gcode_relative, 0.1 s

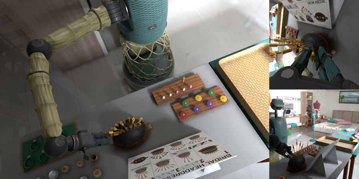R 813 -497 165, 1 67 -74, 0 -74 -67, 20. Base. Camera 1040 -317 1001, -44 4 -90, 35 93 -13

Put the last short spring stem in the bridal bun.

G91 G1 X-0.3 Y-8.1 Z9.3
